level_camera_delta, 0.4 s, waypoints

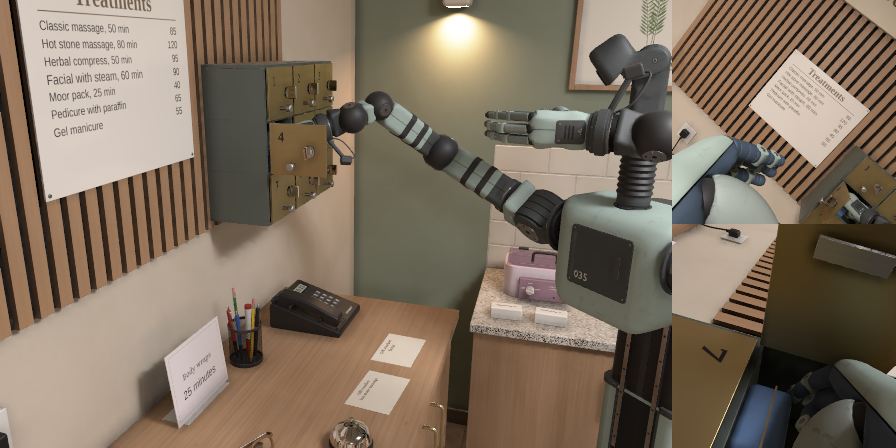R -146 234 1361, -76 54 36, -54 -24 -80, 31, tips 13 9 104, 13 68 105, 5 37 60, -8 34 53. L 283 101 938, -36 -3 93, 93 -4 36, 81, tips 13 10 103, 18 -89 104, 3 -89 105, -11 -90 102. Camera 726, 0 28 96, 100 0 0

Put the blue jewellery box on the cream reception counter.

R506495499500500500485t502525496i502476495m500500496r500500497 L500500500
